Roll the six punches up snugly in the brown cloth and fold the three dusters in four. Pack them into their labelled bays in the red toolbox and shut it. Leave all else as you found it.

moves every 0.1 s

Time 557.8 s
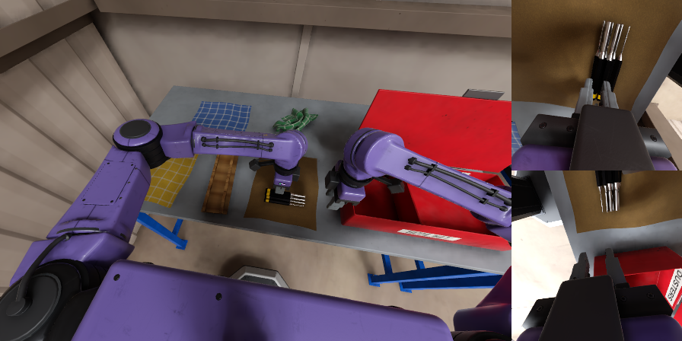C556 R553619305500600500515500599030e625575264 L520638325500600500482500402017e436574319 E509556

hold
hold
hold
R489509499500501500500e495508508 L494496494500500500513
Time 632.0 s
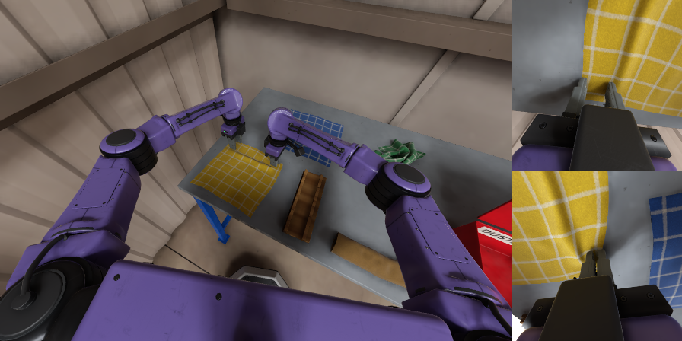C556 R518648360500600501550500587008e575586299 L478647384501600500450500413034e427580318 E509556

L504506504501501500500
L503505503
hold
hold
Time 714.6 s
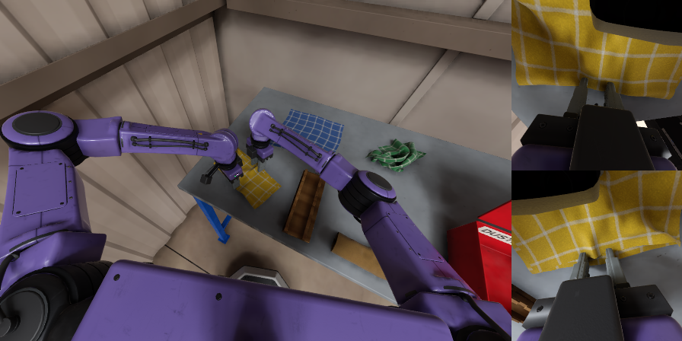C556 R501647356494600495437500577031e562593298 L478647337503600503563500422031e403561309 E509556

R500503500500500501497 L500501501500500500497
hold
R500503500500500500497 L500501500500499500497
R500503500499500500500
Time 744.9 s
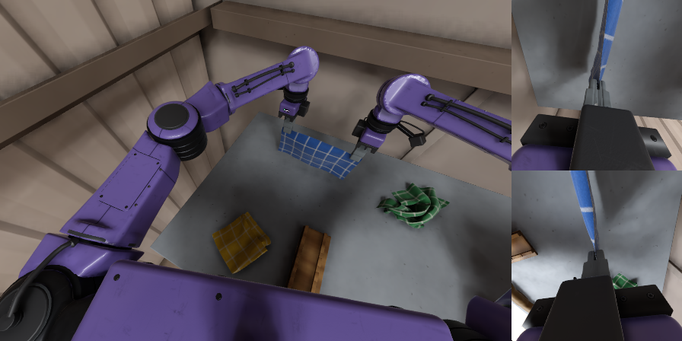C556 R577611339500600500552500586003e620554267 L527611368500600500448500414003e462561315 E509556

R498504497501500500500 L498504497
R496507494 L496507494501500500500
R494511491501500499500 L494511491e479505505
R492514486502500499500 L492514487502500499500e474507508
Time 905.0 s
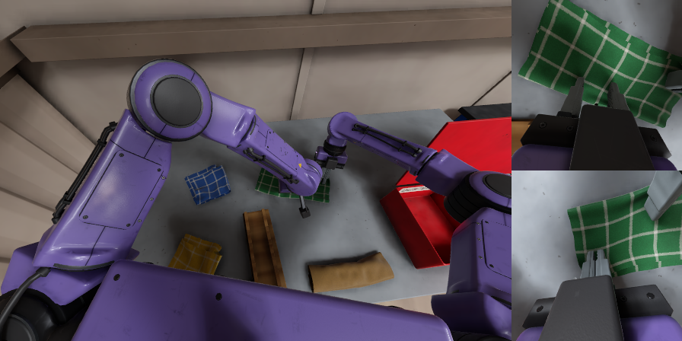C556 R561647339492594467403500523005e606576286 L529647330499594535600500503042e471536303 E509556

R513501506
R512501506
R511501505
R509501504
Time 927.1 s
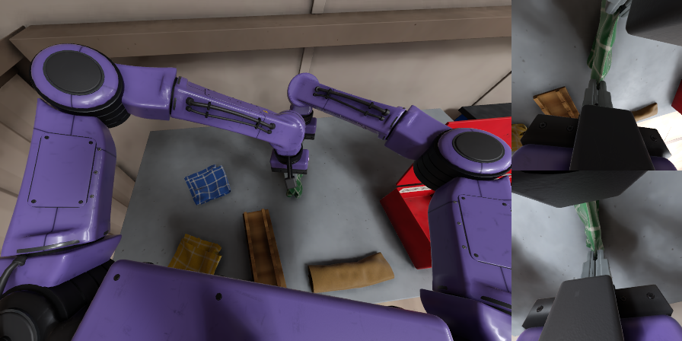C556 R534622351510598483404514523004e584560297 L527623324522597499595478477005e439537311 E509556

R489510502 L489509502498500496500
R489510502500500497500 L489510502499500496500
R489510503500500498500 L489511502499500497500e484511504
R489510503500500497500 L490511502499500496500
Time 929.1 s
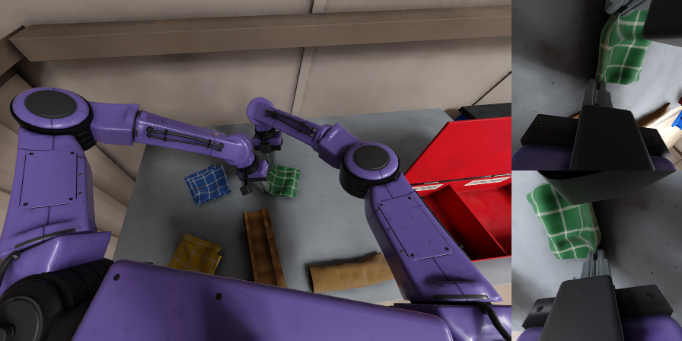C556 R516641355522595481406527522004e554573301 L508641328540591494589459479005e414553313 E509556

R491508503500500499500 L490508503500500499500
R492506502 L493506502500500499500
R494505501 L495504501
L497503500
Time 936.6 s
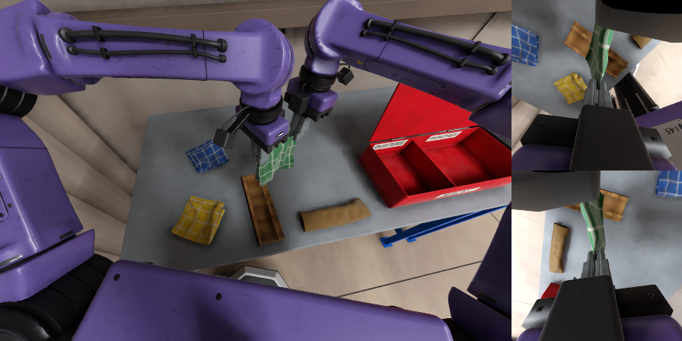C556 R524583334489599491436500577004e595536282 L502583316503600502564500423004e420524301 E509556

L501501502 B500500446
R501500501 B500500439
L501500500 B500500433
L502499498 B500500428
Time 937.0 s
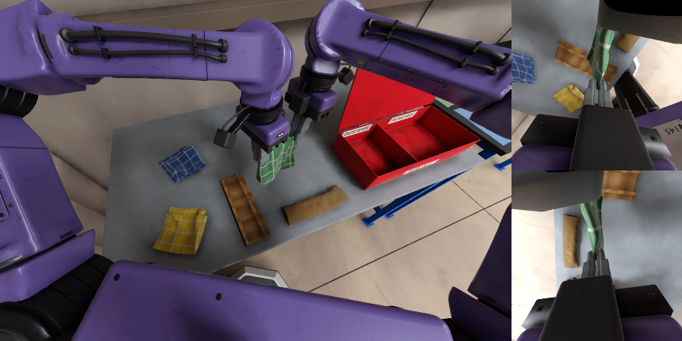C556 R525583333489599491436500577004e594535283 L502583316503600502564500423004e419524299 E509556

B500500424
B500500420
B500500417
B500500415
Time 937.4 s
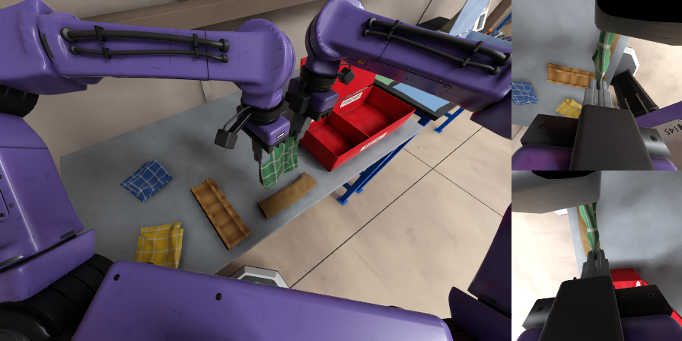C556 R525583333489599491436500577004e594535283 L503583315503600502564500423004e419524299 E509556

R501500499 B500500414
B500500414
B500500414
B500500415
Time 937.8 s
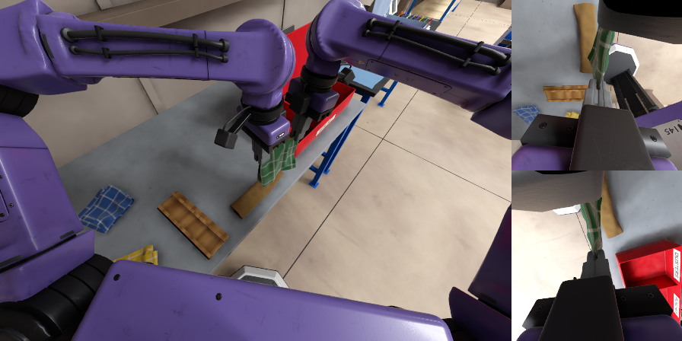C556 R525583333489599491436500577004e594535283 L503583316503600502564500423004e419524299 E509556

B500500418
B500500421
B500500425
B500500430
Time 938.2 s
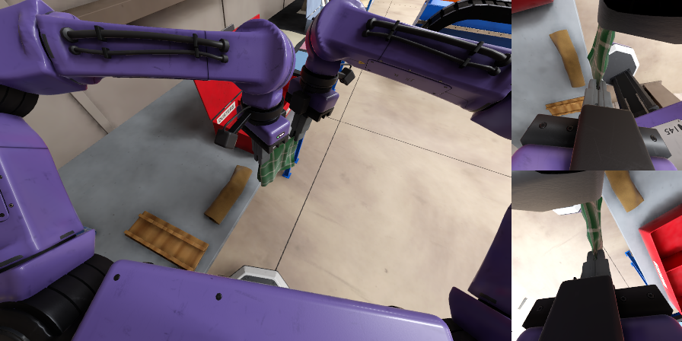C556 R525583333489599491436500577004e594536283 L503583316503600502564500423004e419524299 E509556

B500500436
R499500500 B500500442
B500500449
B500500456
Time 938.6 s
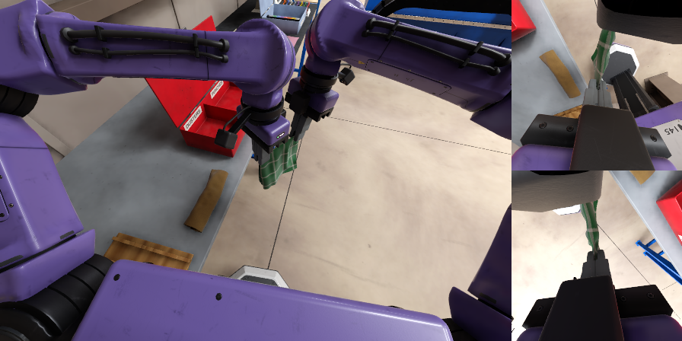C556 R525583334489599491436500577004e594536283 L503583316502600502564500423004e419524299 E509556

L499500500 B500500464
R498499500 B500500472
L498500500 B500500481
B500500489
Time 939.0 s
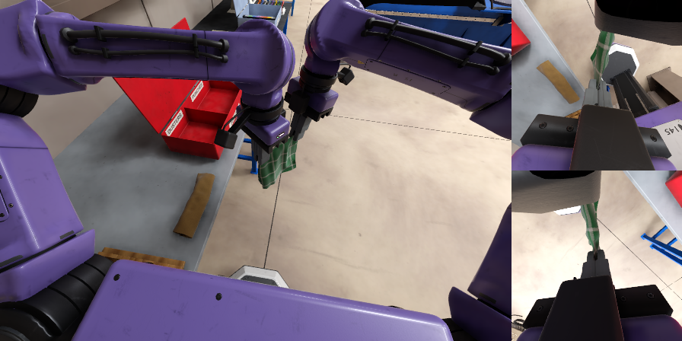C556 R524583334489599491436500577004e593535284 L502583316502600502564500423004e418524299 E509556

B503500496
R499500500 B511500500
B524500501
B538500501
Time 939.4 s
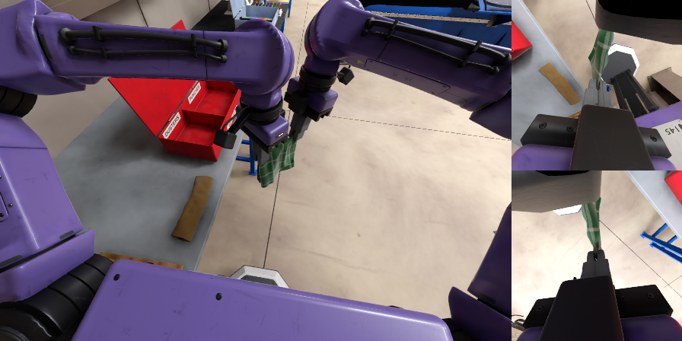C556 R524583334489599492436499577004e594536287 L502583316503600503564500423004e419524302 E509556

B549500501
B558500501
B563500500
B565500500
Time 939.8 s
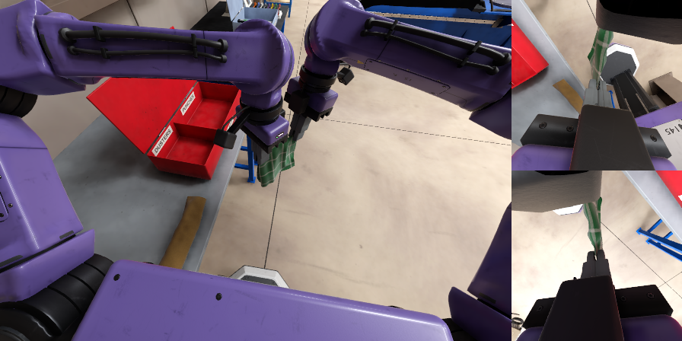C556 R524583334489599491436500577004e593535283 L502583316503600502564500423004e418524299 E509556

B563500500
B558500501
B550500500
B540500500
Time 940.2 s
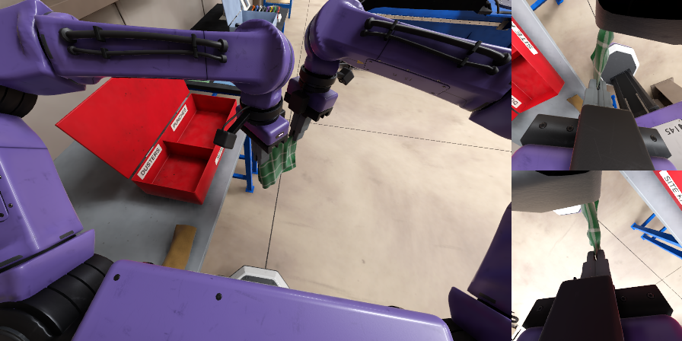C556 R524583333489599491436500577004e593535283 L502583315503600502564500423004e418524298 E509556

B527500500
B513500501
B503500505
B499500514
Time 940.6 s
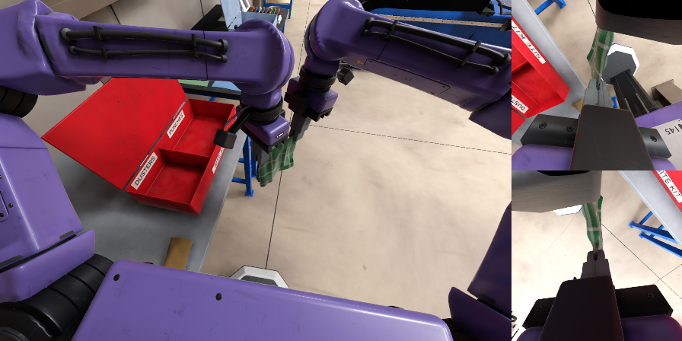C556 R524583333489599491436500577004e593535283 L502583315503600502564500423004e418524298 E509556

B499500528
R498500501 L498500501 B500500541
B500500552
L498500501500499500500 B500500561
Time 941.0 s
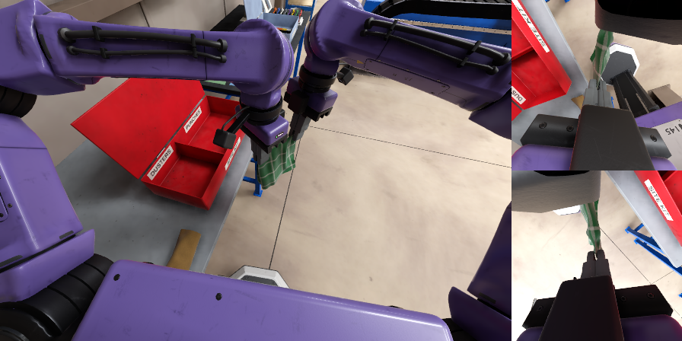C556 R524583334489599491436500577004e593535283 L502583316503600502564500423004e418524299 E509556

L498499499 B500500568
R499499498 B500500574
B500500578
B500500581
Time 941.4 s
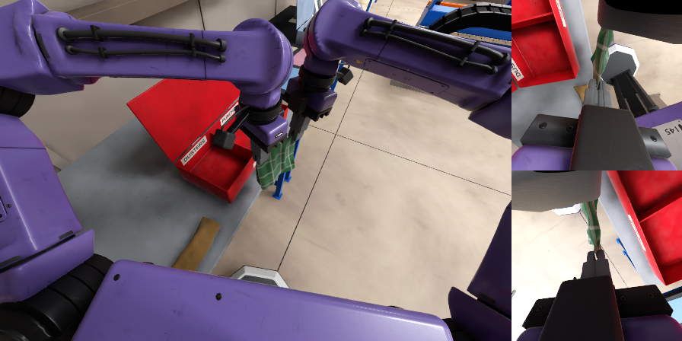C556 R524583334489599491436500577004e593535284 L502583316502600502564500423004e418524299 E509556

B500500580
R499500500 B500500578
B500500573
B500500567
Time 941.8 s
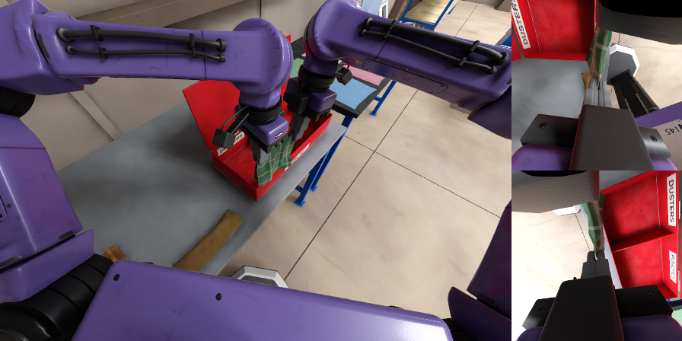C556 R524583334489599491436500577004e593535284 L502583316503600502564500423004e418524299 E509556

L501500499 B500500558
R502500500 B500500548
B500500536
B500500524
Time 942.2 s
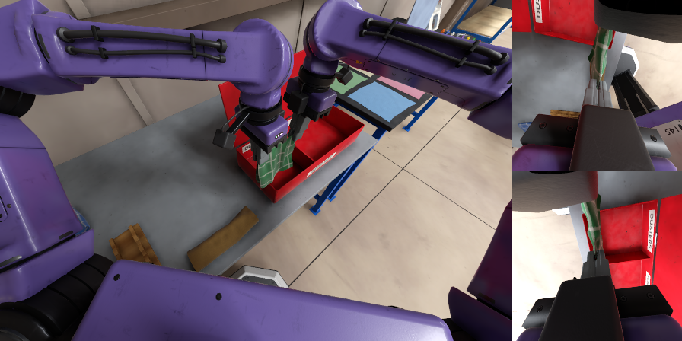C556 R524583334489599491436500577004e593535284 L502583315503600502564500423004e419524299 E509556

B500500511
R502500499 L502500500
L502500500
hold
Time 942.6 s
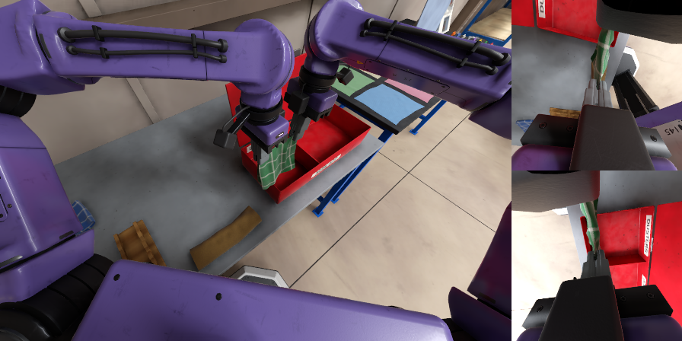C556 R524583334489599491436500577004e594535284 L502583316502600502564500423004e419524299 E509556

hold
hold
hold
hold
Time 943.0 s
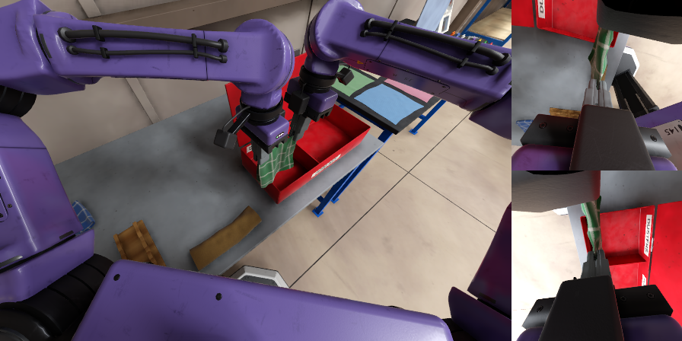C556 R524583334489599491436500577004e594535284 L502583316502600502564500423004e419524299 E509556

hold
hold
hold
hold
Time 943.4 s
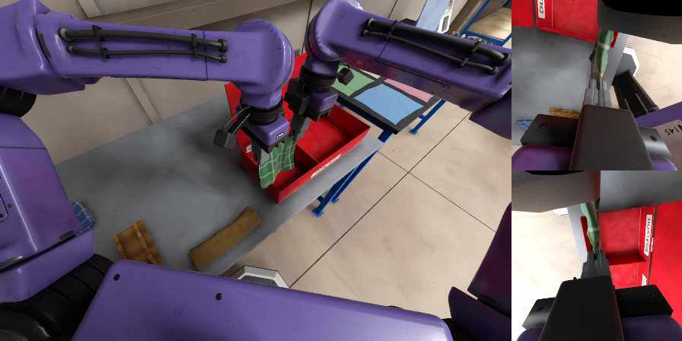C556 R524583334489599491436500577004e593535284 L502583316502600502564500423004e419524299 E509556

hold
R501500502 L500500502
R501500504 L501500504
R502499508 L502500508
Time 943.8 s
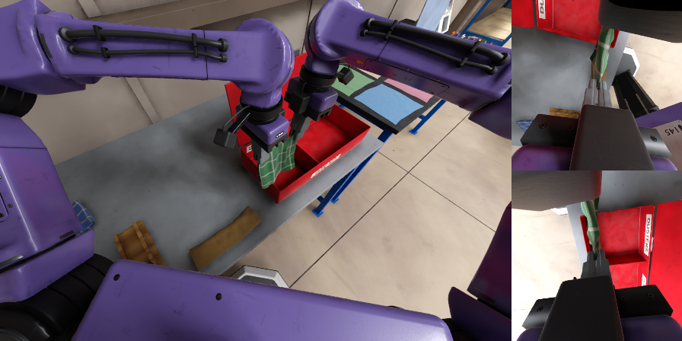C556 R524583334489599491436500577004e593536284 L502583316502600502564500423004e419524299 E509556

R502499512 L502499513
R503499518501500500500 L502499518501501501500
R503499522502501500500 L503499522
R503500525502501501500 L503499524502501501500
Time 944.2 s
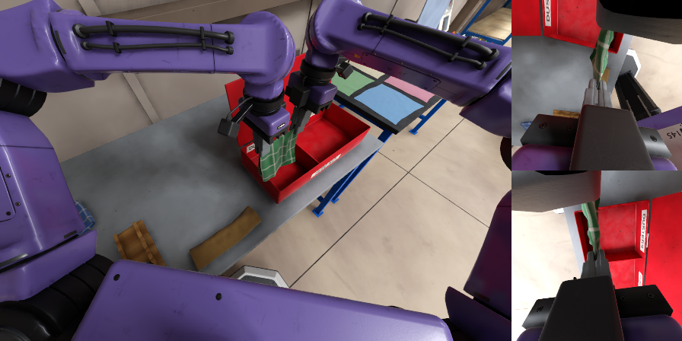C556 R525583340489599492436499577004e591536286 L503583322502600503563501423004e421524300 E509556

R503500526502501501500 L503499526e508506507
R502500526503500501500 L502499527502501501500e508507508
R501499526503501501500 L501500527502501501500
R500499526503501501500 L500500527503501502500
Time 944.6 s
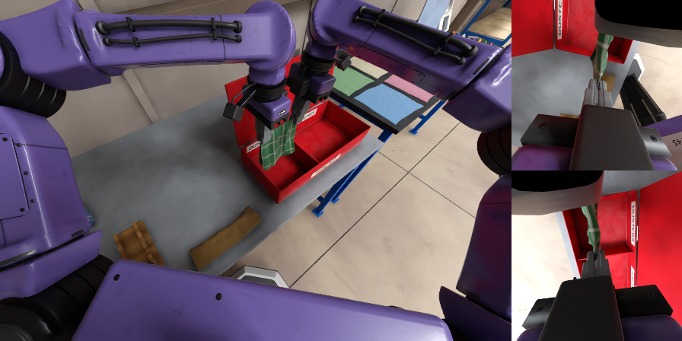C556 R526583350488599494437497578004e586538289 L504583332500600504563503422004e424527303 E509556

R500500526503501501500 L499500526503500502500
R498500525504501502500 L498500525503501502500
R498502524504501502500e488510509 L497502525503501502500
R497504523505501502500 L496504524504501502500
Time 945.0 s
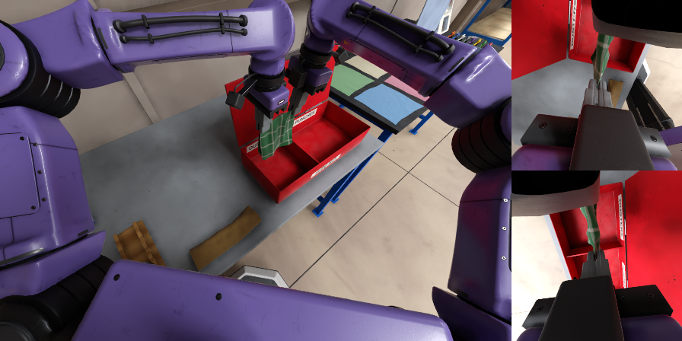C556 R526583359485599498438492578004e581540292 L503583342498600508562507422004e427528305 E509556

R496507523505501502500 L496507523504501503500e504508506
R496509522505501502500 L495508522504501503500
R495511520505501502500 L495511520504501503500
R495513517505501502500 L494513518504500503500
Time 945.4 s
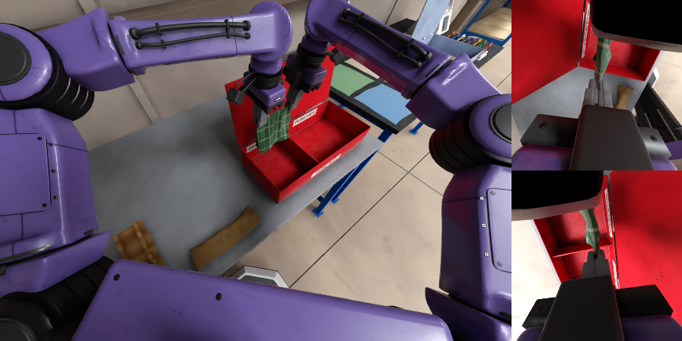C556 R524586367483599504439487578004e577544294 L502586350494599512560513421004e429530307 E509556

R495515515505501502500 L495516515504500503500
R496517511504500502500 L496517511504500502500
R496517507503500502500 L496517507504500502500
R496517505503500502500 L496517505
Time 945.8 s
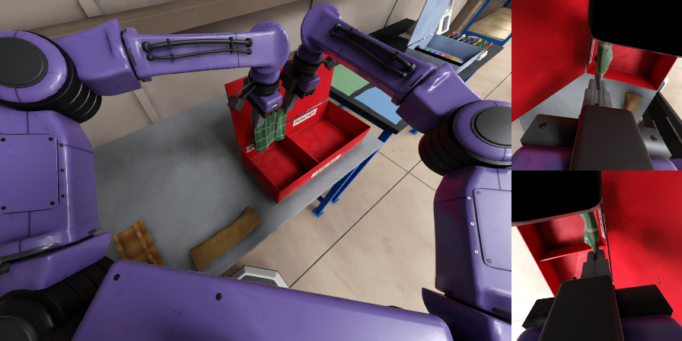C556 R523591372481598508440482578004e577547296 L500591354492598516560518422004e430532308 E509556

R497517503 L497517503502500501500e498509505
R498517503502500501500 L498517503502500501500
R498517503502501501500 L498518503502500501500
R498518502502500501500 L498518503502500501500
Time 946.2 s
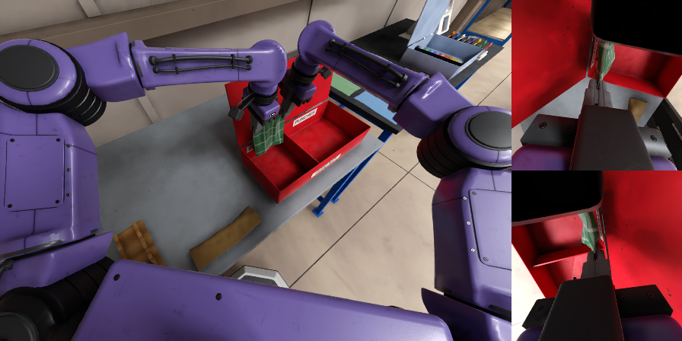C556 R522597373480597511441479578004e578550296 L499597356490598519559521423004e429535310 E509556

R498518502502500501500 L498518501
R499518501e505511502 L499517501501500501500
R499518501 L499517501
R499518501501500500500 L499518501
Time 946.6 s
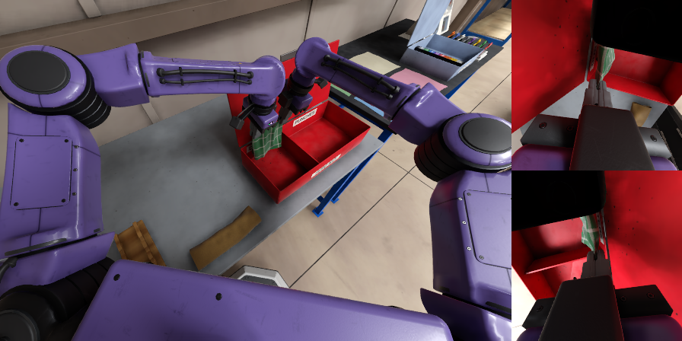C556 R521605374479597513441477577004e580553297 L498605356489597521559523423004e429537311 E509556

R499517501 L499517501e500510505
R499515500 L499515500501500500500
R500511500 L500512500
R500508500 L500508500
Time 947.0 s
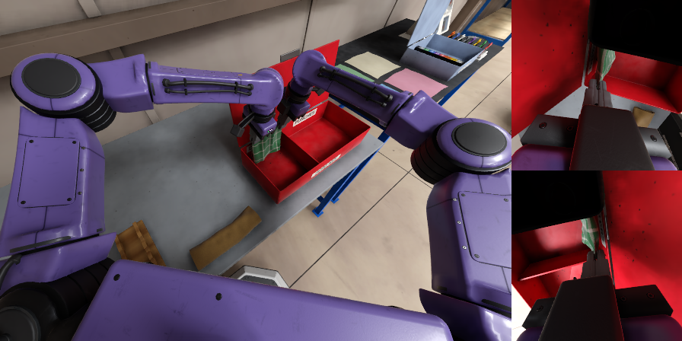C556 R521611374479597513441476577004e580556297 L498611357488597521559524423004e429540312 E509556

R500505500 L500505500
R500503500
hold
hold
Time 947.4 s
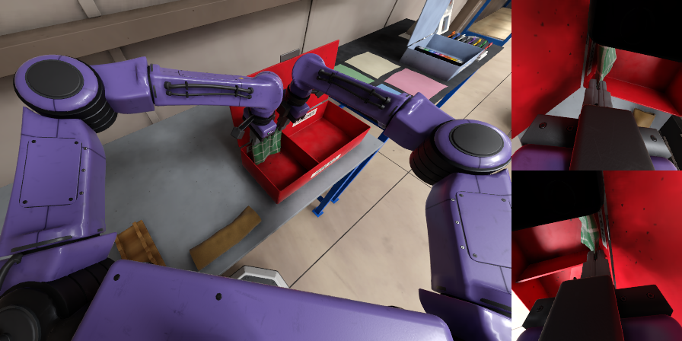C556 R521612374479597513441476577004e580556297 L498612357488597522559524423004e429541312 E509556

hold
hold
hold
hold
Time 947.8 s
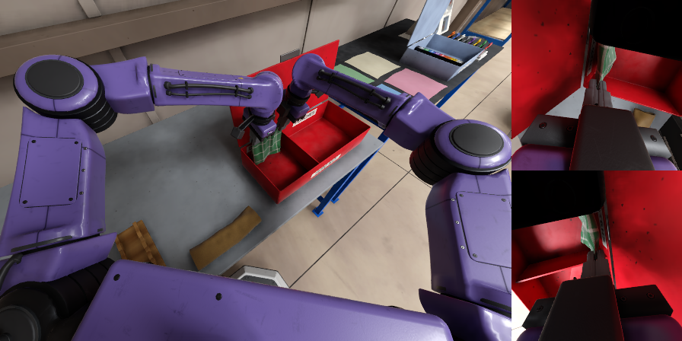C556 R521612374479597513441476577004e580556297 L498612357488597522559524423004e429541312 E509556

hold
R500500499 L501501499
R501501498 L501502498
R502504497 L502504497
R504506496 L503505496
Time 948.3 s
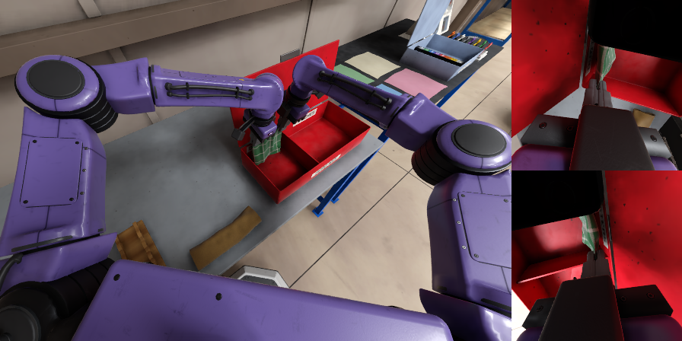C556 R521613373479597514441476577004e581556297 L499613356488597522559524423004e430541313 E509556

R505508494 L505508494
R506509492 L506509492
R506510491500500501500 L507510491
R507511491 L507510490
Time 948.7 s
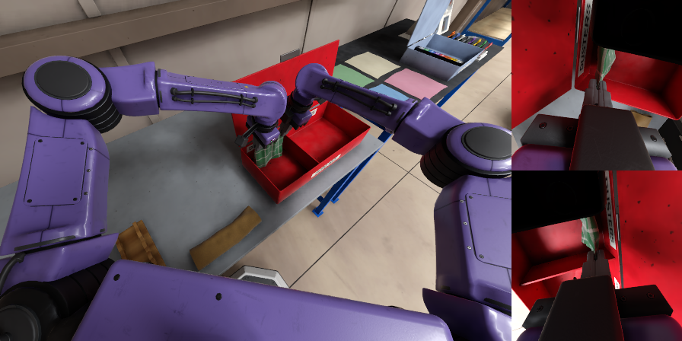C556 R523616371479597514441476577004e585557296 L500616354488597522559524423004e431541313 E509556

R507511491 L507511490
R507510490 L507511491499500500500e504506503
R507510490499500499500 L507510491
R507509490 L507510490499500499500
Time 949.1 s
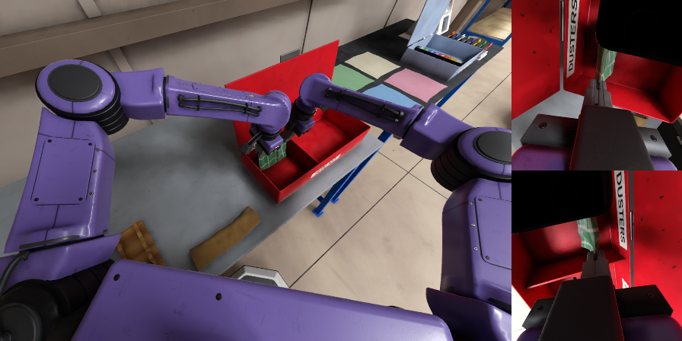C556 R526621367479597513441476577004e589557294 L503621350488597521559524423004e433543314 E509556

R507510490499500499500 L507510489
R507510490499500499500e510505496 L507510490499500499500
R507511490 L507510491499500499500
R507511491499500499500 L507511491
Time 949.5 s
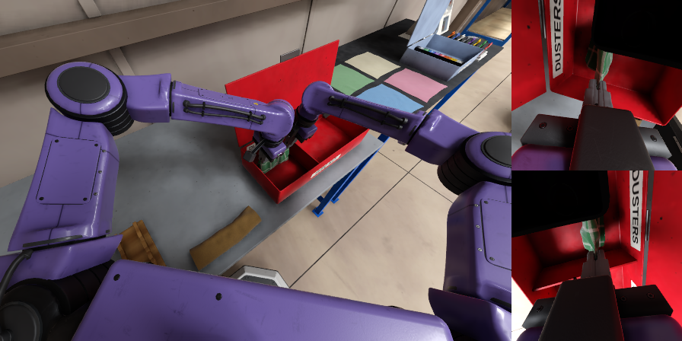C556 R529625364480597512441478577004e592559293 L506625346490598520559522423004e435544314 E509556

R507511491498500499500 L507511491499500499500
R507511491498500499500 L507511491498500499500
R507511491498500499500 L507512491
R507512491 L506512491498500499500
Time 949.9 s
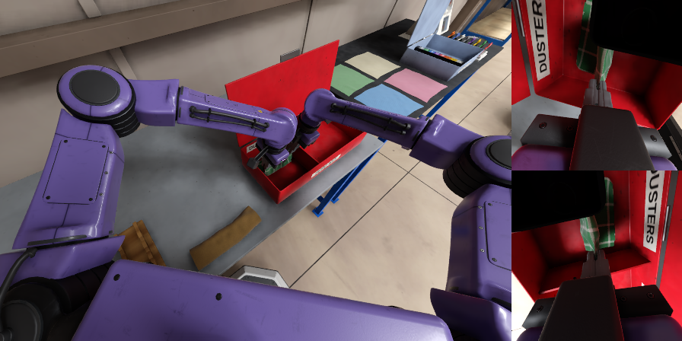C556 R531629360481598510441480578004e595560292 L509629343491598518560520422004e437545315 E509556

R506512491498500499500 L506512491498500498500
R507512491498500498500 L507511491e502509503
R507511491498500498500 L507511490498500498500
R507511490497500498500 L507511490498500498500
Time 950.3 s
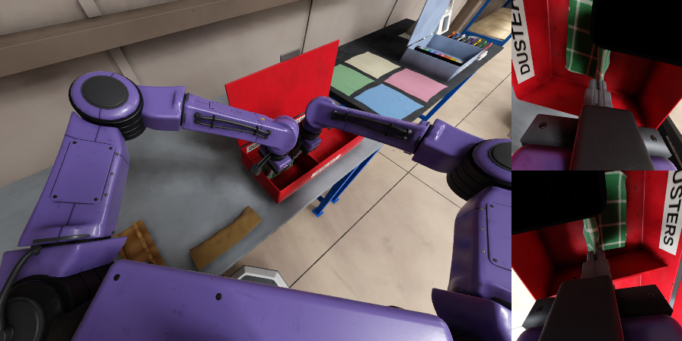C556 R534633357483598508440483578004e597560291 L511633340493599515560517422004e438548316 E509556

R507511490497500498500 L507511490497500497500
R507511490496500497500 L507511490496500497500
R507511490496500496500 L507511490496500497500
R507511490495500496500 L507511491495500497500
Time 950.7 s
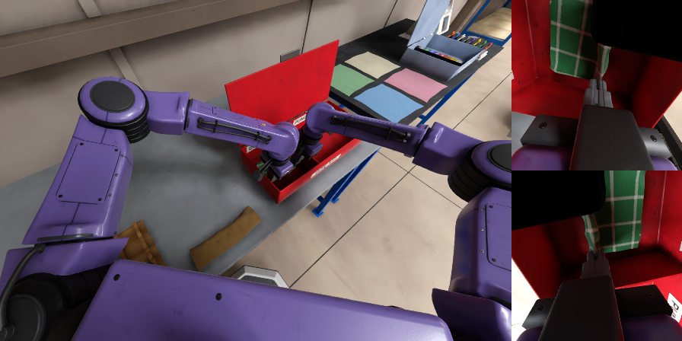C556 R536637353487599503440489579004e597561291 L514637336496599511560511421004e439551317 E509556

R507511490495500496500 L507511490495500496500
R507511491495500496500e499505501 L507510491495500496500
R506509492495500497500 L506509492496500496500
R505507493496500497500 L505508493496500497500
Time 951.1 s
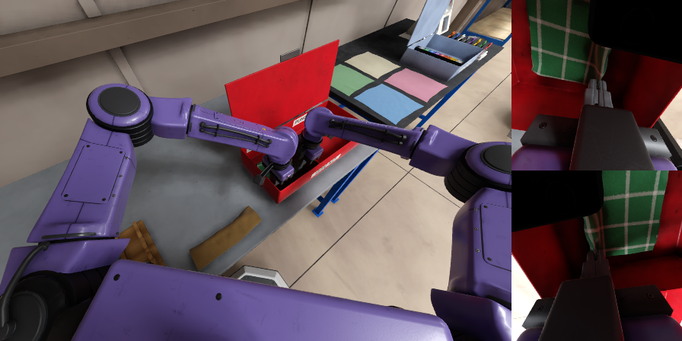C556 R539641350491600497440497580004e597562291 L516641333501600505561503421004e439554318 E509556

R504505495497500498500 L504505495497500497500
R502503497498500498500 L503503497
L501502499499500499500
R500501499
